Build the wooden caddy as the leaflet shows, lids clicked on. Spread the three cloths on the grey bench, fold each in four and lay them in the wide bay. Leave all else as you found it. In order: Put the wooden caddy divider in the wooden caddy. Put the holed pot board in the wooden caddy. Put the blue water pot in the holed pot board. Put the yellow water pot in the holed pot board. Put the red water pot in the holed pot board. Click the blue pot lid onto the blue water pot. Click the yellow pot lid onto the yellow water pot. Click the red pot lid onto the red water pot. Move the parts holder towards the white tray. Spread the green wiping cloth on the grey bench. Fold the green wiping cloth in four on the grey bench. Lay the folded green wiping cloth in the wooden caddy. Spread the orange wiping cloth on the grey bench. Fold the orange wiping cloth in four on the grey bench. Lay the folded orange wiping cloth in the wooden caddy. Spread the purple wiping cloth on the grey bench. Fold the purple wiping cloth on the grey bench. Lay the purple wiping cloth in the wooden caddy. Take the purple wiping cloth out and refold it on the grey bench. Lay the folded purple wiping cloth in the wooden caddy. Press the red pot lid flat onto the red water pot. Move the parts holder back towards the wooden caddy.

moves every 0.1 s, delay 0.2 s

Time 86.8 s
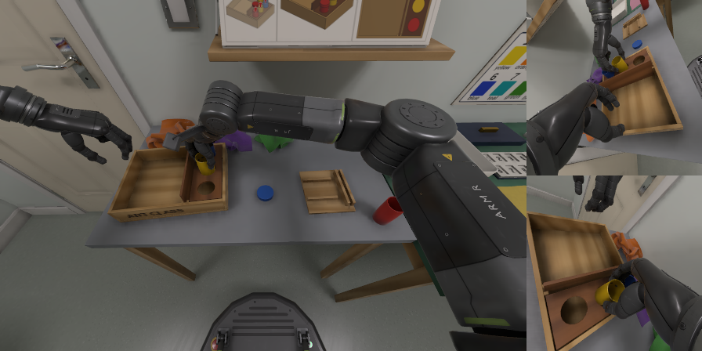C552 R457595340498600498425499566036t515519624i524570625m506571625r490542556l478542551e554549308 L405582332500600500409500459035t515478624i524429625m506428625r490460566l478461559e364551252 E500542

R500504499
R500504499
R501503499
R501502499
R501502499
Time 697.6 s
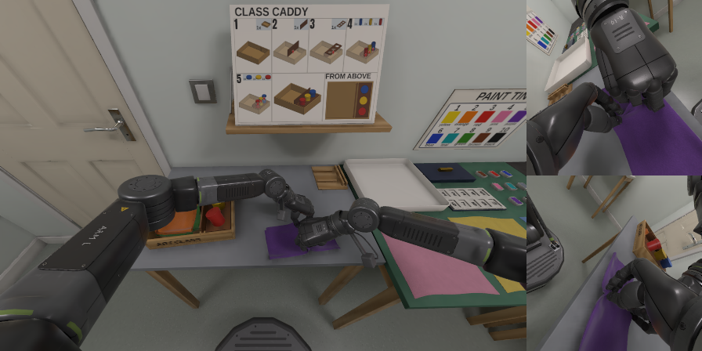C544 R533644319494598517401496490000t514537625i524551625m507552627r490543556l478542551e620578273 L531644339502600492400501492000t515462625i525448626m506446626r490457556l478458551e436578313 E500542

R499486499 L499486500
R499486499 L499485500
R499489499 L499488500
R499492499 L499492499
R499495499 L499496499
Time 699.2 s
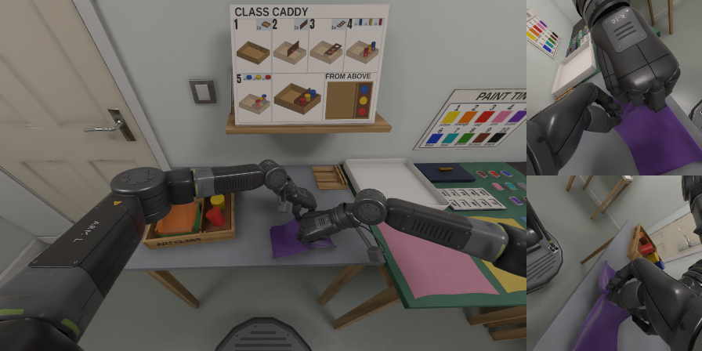C544 R532636319494598517401496490000t514537625i524551625m507552627r490543556l478542551e621575273 L531636339502600492400501492000t515462625i525448626m506446626r490457556l478458551e435573314 E500542

R499493499 L498493500500499500500
R499486499501500500500 L498487500501499500500e496489502
R499481499502500500500 L498481500501499500500
R499480499503500500500 L497480500501499500500
R499478499503499500500 L497477500502498500500
R499476499503499500500 L497476500502498500500
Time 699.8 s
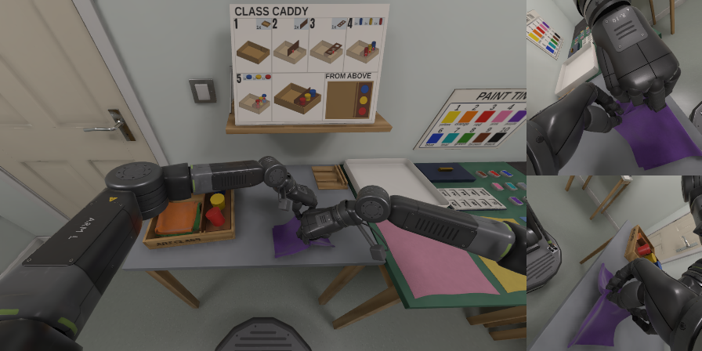C544 R532631319494598519401496490000t514537625i524551625m507552627r490543556l478542551e622573273 L531632339502600493400501491000t515462625i525448626m506446626r490457556l478458551e434570315 E500542

R499474499503499500500 L497474500502499500500
R499473499503499500500 L497473500502499500500
R498472500503499500500e502487501 L497471500e496481501
R497471501 L496470501501499500500e496480501
R496470502501500500500 L496470502e498482501
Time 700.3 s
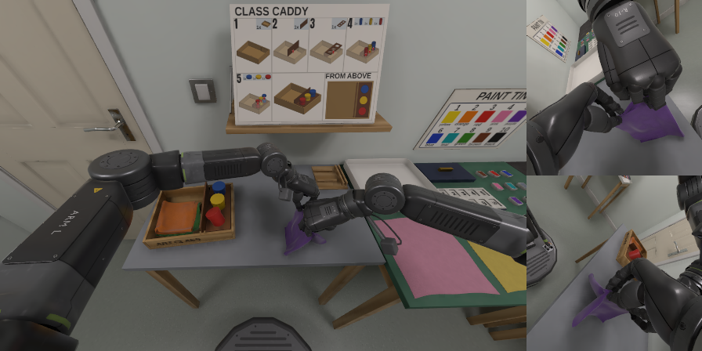C544 R532619319494597524401496488000t514537625i524551625m507552627r490543556l478542551e623569272 L530619339502600496401502488000t515462625i525448626m506446626r490457556l478458551e431563315 E500542

R496470502 L496471503501500500500
R496470502501500500500 L496470503501500500500
R496471502 L495470502
R496471502501500500500 L496471502501500500500
R496472502 L496472502
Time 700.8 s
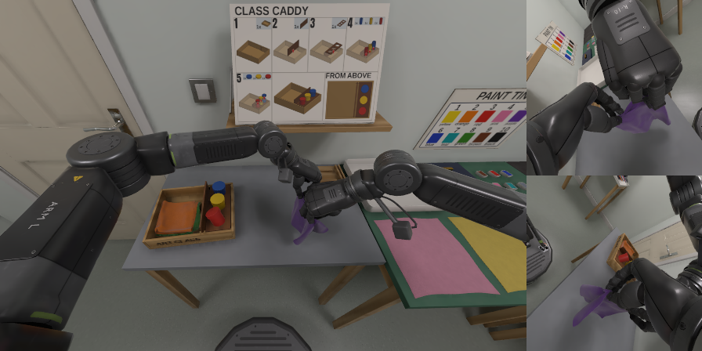C544 R531604321493596526401497488000t514537625i524551625m507552627r490543556l478542551e623564274 L528604341502600498401502487000t515462625i525448626m506446626r490457556l478458551e429554316 E500542

R496473502501500500500 L496474502
R496475501 L496475502501499500500e500484499
R497476501 L497477502
R497478501 L497478501
R497482500501500500500 L497481501
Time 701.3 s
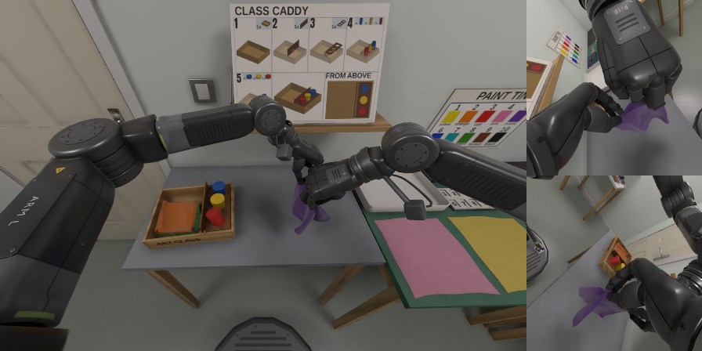C544 R530591322493596528401497488000t514537625i524551625m507552627r490543556l478542551e622560277 L527591342502600499401502487000t515462625i525448626m506446626r490457556l478458551e428547315 E500542

R497484500 L497484501
R498490500 L498490500
hold
hold
hold
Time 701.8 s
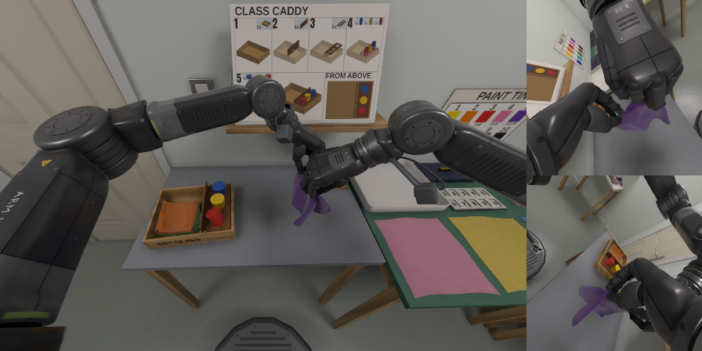C544 R529583323493596528401497488000t514537625i524551625m507552627r490543556l478542551e620557280 L526582343502600499401502486000t515462625i525448626m506446626r490457556l478458551e428543315 E500542

hold
R499499498
hold
hold
hold
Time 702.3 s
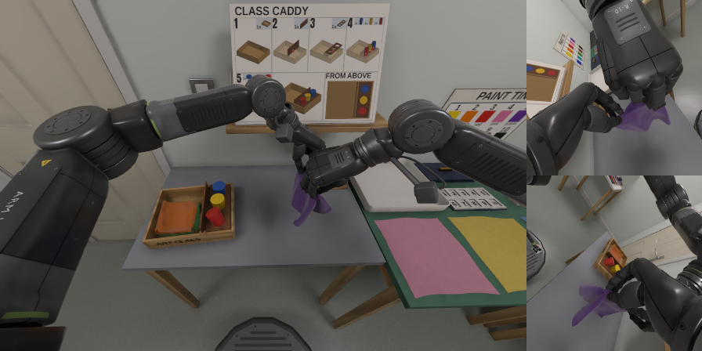C544 R529583323493596528401497488000t514537625i524551625m507552627r490543556l478542551e620557280 L526582343502600499401502486000t515462625i525448626m506446626r490457556l478458551e428543315 E500542

L499499499501500500500
hold
hold
hold
hold
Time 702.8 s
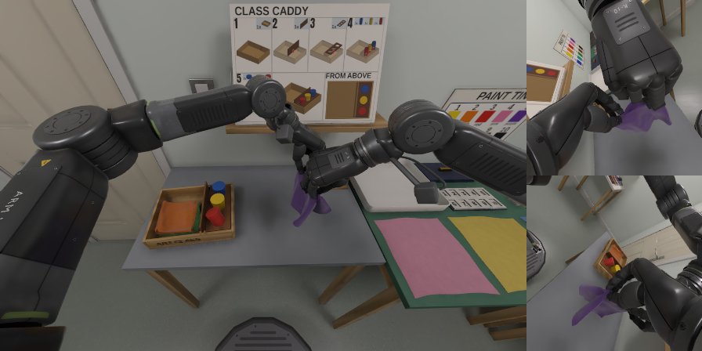C544 R529583323493596528401497488000t514537625i524551625m507552627r490543556l478542551e620557280 L526583343502600500401502486000t515462625i525448626m506446626r490457556l478458551e428543315 E500542

hold
B500505500
B500516500
B500529500
B500541500
B500552500
